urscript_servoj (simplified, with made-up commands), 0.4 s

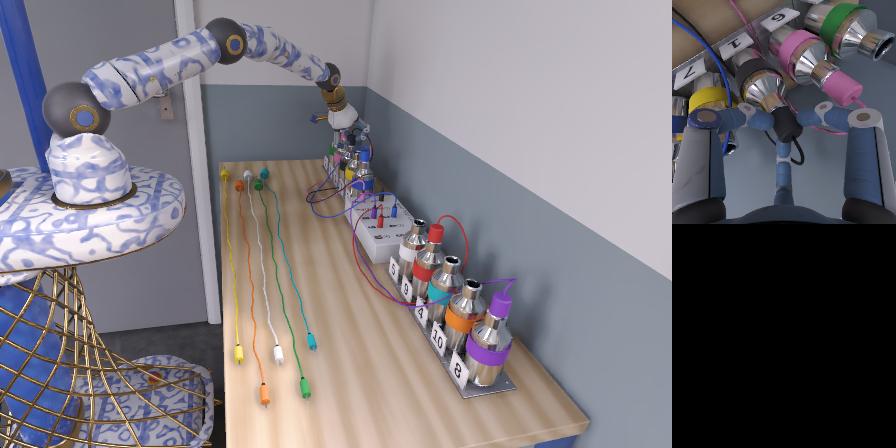R joints -26 63 3 51 3 34 -12, 729 363 152, 44 31 -84, 68 50 54, 28, tips 0 -21 128, 21 12 132, -19 10 132. Torso joints 557. Base. Camera 320 -914 559, 25 85 -47, 97 -25 6
servoj([-0.4518, 1.0971, 0.0529, 0.8826, 0.0522, 0.6017, -0.2046])
rq_move(205)
set_thumb([0.000, -0.021, 0.128])
set_index([0.021, 0.012, 0.132])
set_middle([-0.019, 0.010, 0.132])
set_torso([0.557])
set_base([0.000, 0.000, 0.0000])

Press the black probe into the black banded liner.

servoj([-0.4518, 1.1031, 0.0533, 0.8758, 0.0527, 0.5985, -0.2047])
rq_move(177)
set_thumb([0.000, -0.031, 0.133])
set_index([0.026, 0.016, 0.132])
set_middle([-0.025, 0.015, 0.132])
set_base([0.000, 0.000, 0.0004])
